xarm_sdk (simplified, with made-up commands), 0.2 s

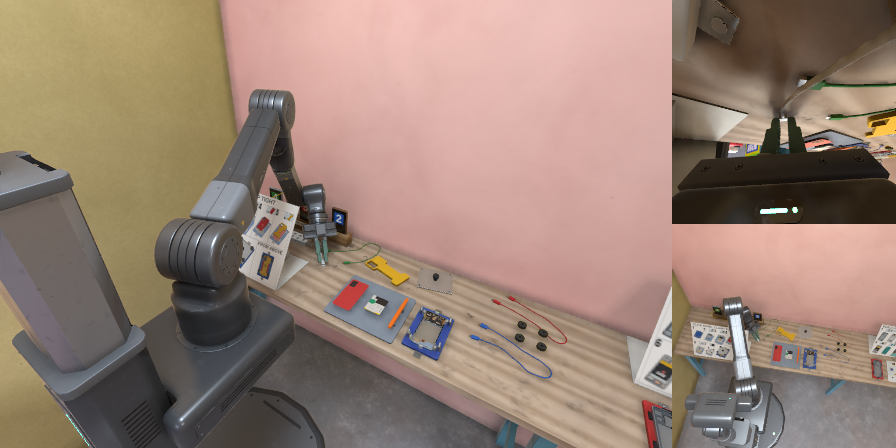R 511 39 20, -46 -46 -76, 71 -71 0, 10. Base. Camera -228 -478 711, 72 45 -52, 54 -84 2
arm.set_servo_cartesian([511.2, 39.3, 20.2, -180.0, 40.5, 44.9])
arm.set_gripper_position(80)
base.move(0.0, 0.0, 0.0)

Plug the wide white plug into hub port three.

arm.set_servo_cartesian([510.7, 39.5, 12.8, -179.9, 40.1, 44.9])
arm.set_gripper_position(77)
base.move(-0.1, 0.1, 0.0)
